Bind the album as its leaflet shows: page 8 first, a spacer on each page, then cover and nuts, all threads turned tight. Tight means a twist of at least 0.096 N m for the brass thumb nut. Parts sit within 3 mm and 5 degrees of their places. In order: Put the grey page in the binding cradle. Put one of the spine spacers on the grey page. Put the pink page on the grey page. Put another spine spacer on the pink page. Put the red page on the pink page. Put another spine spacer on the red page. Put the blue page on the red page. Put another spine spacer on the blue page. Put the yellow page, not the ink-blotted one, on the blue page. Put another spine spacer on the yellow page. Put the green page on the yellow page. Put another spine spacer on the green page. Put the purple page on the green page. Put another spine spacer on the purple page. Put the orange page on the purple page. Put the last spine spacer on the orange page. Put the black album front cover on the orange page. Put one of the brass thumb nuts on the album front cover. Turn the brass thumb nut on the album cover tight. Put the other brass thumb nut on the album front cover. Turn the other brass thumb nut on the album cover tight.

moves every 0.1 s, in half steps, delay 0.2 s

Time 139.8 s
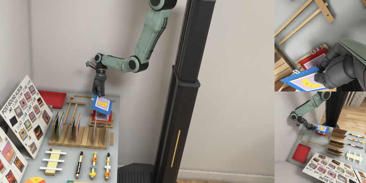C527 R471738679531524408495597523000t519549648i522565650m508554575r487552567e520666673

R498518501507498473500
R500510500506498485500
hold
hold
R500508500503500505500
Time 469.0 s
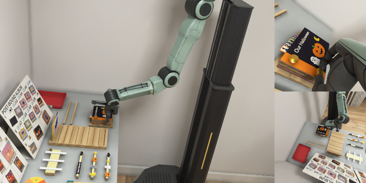C527 R491754646500600503507497600008t522536629i524573631m508554576r486551567e569673644

R499498504500436500500t500499500i500501500
R499498504500424502500t500496501i500504500
R500500502498420501500t500496501
R498500501500422502500t500497500m500500501r500499501
R498500501500430502500t500500499i499502500m500499507r500498506
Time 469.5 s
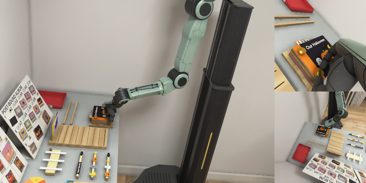C527 R490753646499600502442498581015t522532630i524578631m508554576r486551567e588676652

R498498501500440502500t500502499
R496498501499444504500m500500507r500499507
R498500500497450503500m500500507r500499507
R500500500498458501500m500500506
R498498501500460502500m500500505
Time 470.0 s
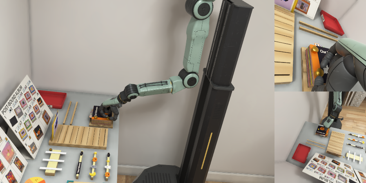C527 R490753646498600501410498542014t522533628i523579631m508553585r486549576e601675656

R498500501500460502500r500500502
R496500499500462502500r500500501
R498498500500464500500
R500500500498464500500
R498500500498464501500
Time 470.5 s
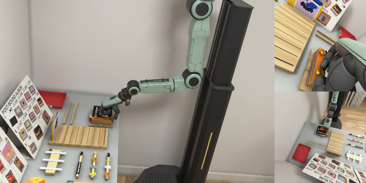C527 R489753646498600500400498503013t522533628i523579631m508553590r486548580e604675654

R498500500500464502500
R498500500500462500500
R498500500500462500500
R498500500500462500500
R498500500500458500500
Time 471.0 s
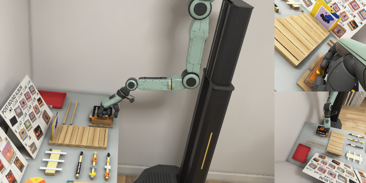C527 R489753646497600499406497467013t522533628i523579631m508553590r486548580e601676653

R498498500500452500500
R498500500500450498500
R498500500500446498500
R499500498499434498500
R499500498499424498500
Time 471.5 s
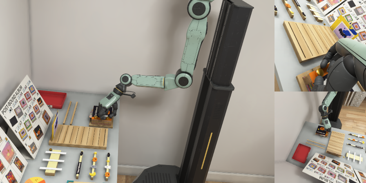C527 R488753646497600498428497431013t522533628i523579631m508553590r486548580e590676654

R499500498500420498500
R500500498500418498500
R500500498500418498500
R500500498500418498500
R500500498500418498500
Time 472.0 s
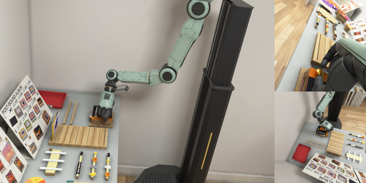C527 R488753645499600497496497400013t522533628i523579631m508553590r486548580e565672660

R503500497501418496500
R503500497503418497500
R502500499502418499500
R504498499502418499500
R504498499502420499500
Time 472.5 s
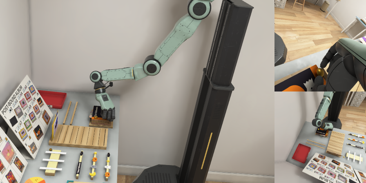C527 R489753644502600497574497432013t522533628i523579631m508553590r486548580e541662658

R502502499502432499500
R502504500502450499500
R502502500504472499500
hold
hold
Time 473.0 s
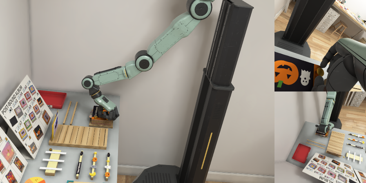C527 R490754644503600499596497473013t522533628i523579631m508553590r486548580e531656651

hold
R498500501500502500500t500502500i500497499
Rt501505500i501495499
R500502500500502502500i501495500
R502502500500504502500t500503500i500495500
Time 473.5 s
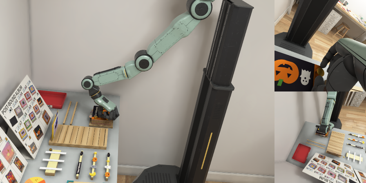C527 R489754644503600500596497472009t522536629i524576630m508553590r486548580e531655651

R502500500500504500500t500498500i499500500
R500500500500508500500t500500499i500499499m500500499r500500499
R498500500500526500500t501503498i501497498m500499496r500500496
R498500500498544500500t501505498i501495498
R500500502498562500500m500500496r500500496
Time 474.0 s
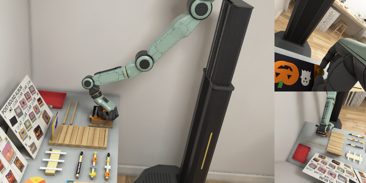C527 R489754644503600499591497458007t522537628i524574630m508552587r486548577e533657653

R498500501500574500500t501505498i501495498m500500496r500500497
R498500501500580500500m500500496r500500497
R499500504500582502500t501505499m500500496r500501497
R499500504500582502500m500500496r500501497
R500500502498582501500
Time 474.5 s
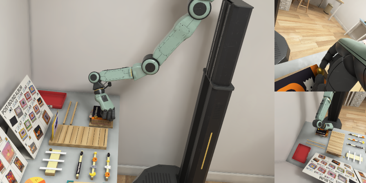C527 R488754644502600498539498408006t522537628i524573630m508552581r486549572e547665660

R500502502498582501500i500495498m500500497r500501497
R501502504500582502500
R501502502501582502500t501506498m500501498r500501498
R501502502501582502500
R501500502500578502500m500502498r500501499
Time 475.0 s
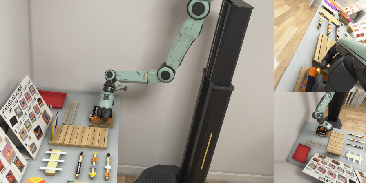C527 R488754645500600498462498407006t522537628i524573630m508553577r486551569e573674658

R501502502500576502500
R501502502501568502500
R502500500501558502500
R502500500501552502500
R502502500501548502500
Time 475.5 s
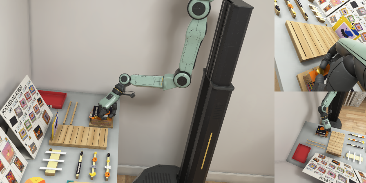C527 R488754646498600498414497449007t522537628i524573630m508554575r486551568e594676653

R502502500502542500500
R502502500502538500500
R502502500501538502500
R500500500500538502500
R500502500500536500500
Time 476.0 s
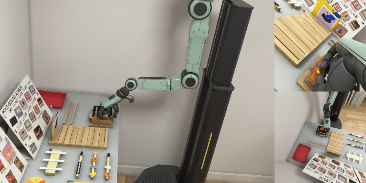C527 R489754646497600499401497483007t522537628i524573630m508554575r486551568e602675653

R500502500502536500500
R500500500502536500500
R500502500500536500500
R500502500500538500500
R500502500500540500500
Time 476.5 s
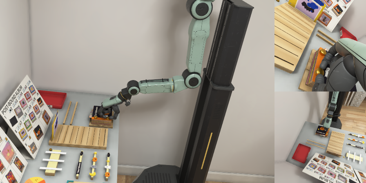C527 R489754646497600500402497518007t522537628i524573630m508554575r486551568e604675655

R500502500500542500500
R500500500500544498500
R500500500500550498500
R500502498500556498500
R502502499500560498500
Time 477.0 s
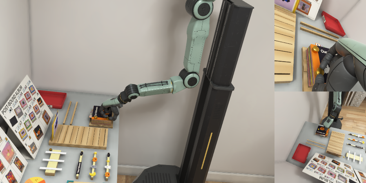C527 R490754646497600501418497557007t522537628i524573630m508554575r486551568e598676655

R502502499500568498500
R500502498500576498500
R500502498500580498500
R500502498501578496500
R500502500499566496500
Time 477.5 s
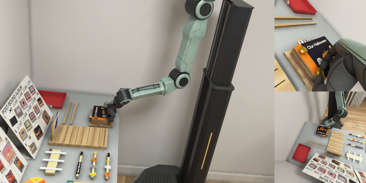C527 R490754646497600503472497596007t522537628i524573630m508554575r486551568e581675649

R500500500499550496500
R500500500499528496500t503506498
hold
hold
R500500500500500500500
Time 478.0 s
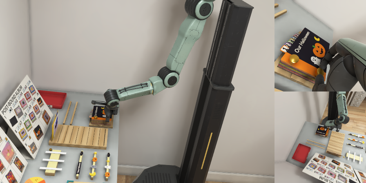C527 R490754645500600503509497599007t522537628i524573630m508554575r486551568e568672644

hold
hold
hold
R500500502499498498500t501505499
R500500502499494498500t500502499i500498499
R499500504499476498500t500500499i500501500
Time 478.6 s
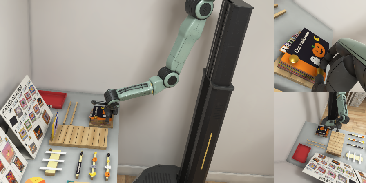C527 R490754645499600504509496600007t523537628i524573630m508554575r486551568e568672644

R499498504499456498500t500499500
R501498504500438500500i500501500
R501500504500424500500t500499500i500501500
R501500502498420500500t500497500i499503500
R499500504498422501500t500496500
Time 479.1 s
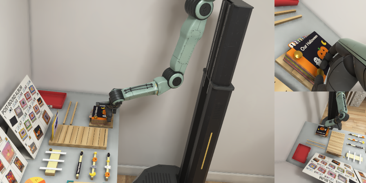C527 R490753646499600503463497593010t522535629i524574630m508554575r486551568e582675649

R500502502500428502500t500497500i500503500m500500501r500500501
R500502500500436502500t500501500i500503500m500499506r500498505
R498500500500440502500m500499507r500499506
R500500502500448502500m500500507r500499506
R500500502498456501500m500500507r500499506
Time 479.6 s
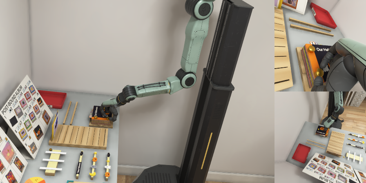C527 R489753646498600502417497556014t522533629i524578630m508554579r486550571e599676656

R498500500498458501500m500499506r500499505
R500500500500460500500m500499505r500499504
R500500500500462500500
R498498500500462502500
R498498501498462501500
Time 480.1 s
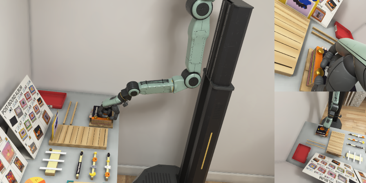C527 R489753646498600501401498513013t522534629i524579630m508552589r487549579e604675655

R498500501498464500500
R498500500500464500500
R498500500500462500500
R500500500500460500500
R500500500500460500500
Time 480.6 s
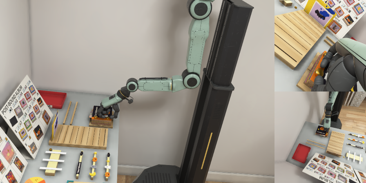C527 R489753646497600500402497481013t522534629i524579630m508553589r487548579e601675653

R498500500500458500500
R498500500498452500500
R499500498498448500500
R499500498500444500500
R498500500500434498500
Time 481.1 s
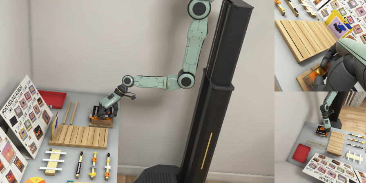C527 R488753646497600498419497442013t522534629i524579630m508553589r487548579e592676654

R499500498500426498500
R499500498500422498500
R500502498500420498500
R500500498500418498500
R500500498501418496500
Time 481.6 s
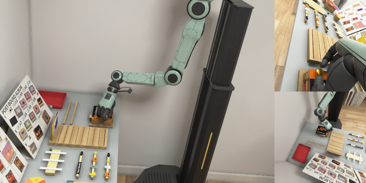C527 R488753645498600497481497402013t522534629i524579630m508553589r487548579e570673659

R500500498501418496500
R503498497500418498500
R503498497502418499500
R502500499502418499500
R502500499503416497500
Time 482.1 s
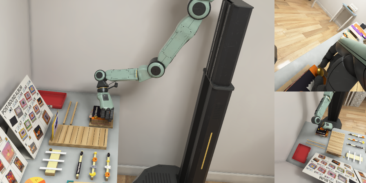C527 R488753644500600496550497413013t522534629i524579630m508553589r487548579e546664659

R504500499503422497500
R502502500502434499500
R502502500502452499500
R502500500502476500500
hold
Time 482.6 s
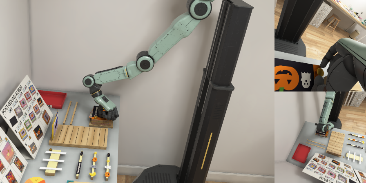C527 R489754644503600498594497467013t522534629i524579630m508553589r487548579e531656652

hold
R500502500502500499500
R499502498504502499500t500504500i500496500
Rt500505500
R500500500500502500500i500496501
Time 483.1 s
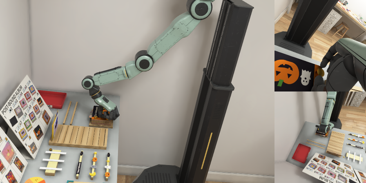C527 R489754644503600499596497472013t522534629i524579630m508553589r487548579e531655651

R502500500500504500500t500498500i501496501
R502500500500510500500i501495500
R500500500500526500500t500500499i500499499
R498500501500542500500t501504498i500498498m500500497r500500498
R497500503500560500500t501507497i500497497m500500496r500500496
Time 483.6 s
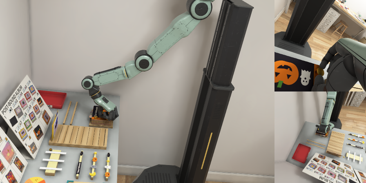C527 R489754644503600500594497465009t522534629i524573631m508553589r487548579e532656653

R498502501498576500500t501505498
R498500501498582501500t501506498i501495498m500500496r500500496
R498500501500582502500t501505499m500500496r500500497
R500500502500582500500m500500496r500500497
R499500504500582502500m500500496r500501497
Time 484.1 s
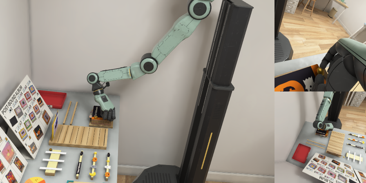C527 R488754644503600498553497415007t522537628i524573630m508553584r487549574e547665660

R499502504500580502500
R501502502500582502500m500500496r500501497
R501500502500582502500
R501500502500580502500m500501497r500501497
R501502502500578502500
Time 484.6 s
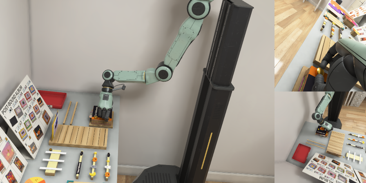C527 R488754645501600497477497403007t522537628i524573630m508553578r486550570e572674659

R501502502501576502500
R501500502501568502500
R502500500501560502500
R502502500501556502500
R502502500501548502500
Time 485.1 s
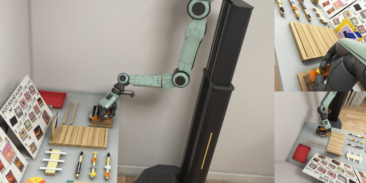C527 R488754646499600497416498445007t522537628i524573630m508554576r486551568e593676654

R502502500501542502500
R502502500502540500500
R502502500502538500500
R502502500502538500500
R502500500500536500500
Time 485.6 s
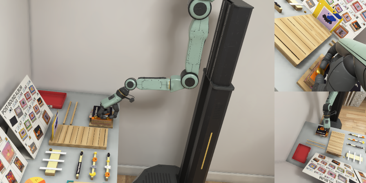C527 R489754646498600498401497484007t522537628i524573630m508554576r486551568e602675653

R502500499500536502500
R502502499502536500500
R502502500502536500500
R500502500500538500500
R500502498500540500500
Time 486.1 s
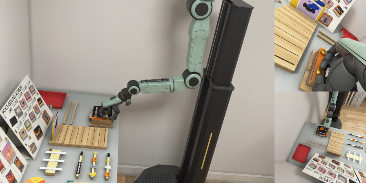C527 R489754646497600500402497520007t522537628i524573630m508554576r486551568e604675655

R500500498500540500500
R500500500500542500500
R500500500500548498500
R500500498500554498500
R500502498500560498500
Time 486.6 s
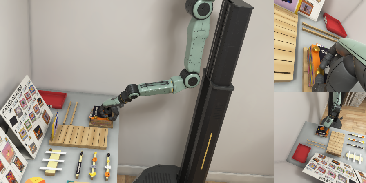C527 R490754646497600500418497557007t522537628i524573630m508554576r486551568e599676656

R500502498500568498500
R500500498500574498500
R500502498500580498500
R501502496501578496500
R500500498501566496500
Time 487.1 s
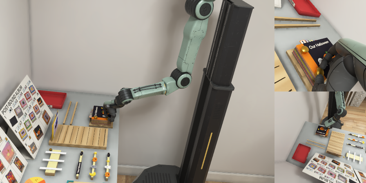C527 R490754646497600502464497593007t522537628i524573630m508554576r486551568e581675649

R500500498499550496500
R500500500499528498500
hold
hold
hold
